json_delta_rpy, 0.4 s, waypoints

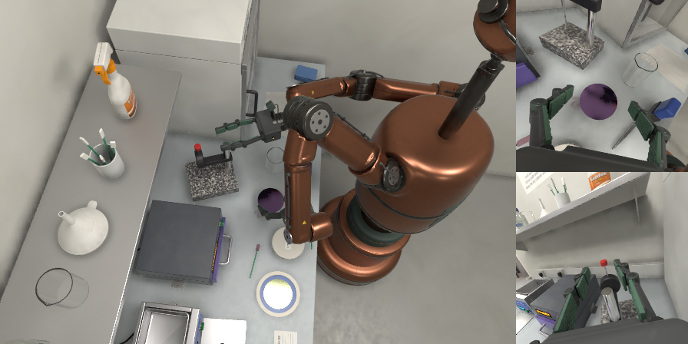R 477 558 294, 36 93 -8, 93 -36 0, 55. L 261 496 90, 72 -6 -69, -8 -100 0, 118. Camera -53 899 1346, 31 -30 -90, -62 -78 4

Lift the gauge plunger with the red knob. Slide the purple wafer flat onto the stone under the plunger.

{"right": {"position": {"x": 12.4, "y": 35.7, "z": -5.6}, "rotation": {"roll": 0.6, "pitch": -0.6, "yaw": -1.0}}, "left": {"position": {"x": -0.4, "y": 0.3, "z": -0.1}, "rotation": {"roll": 0.0, "pitch": 0.1, "yaw": 0.1}}}
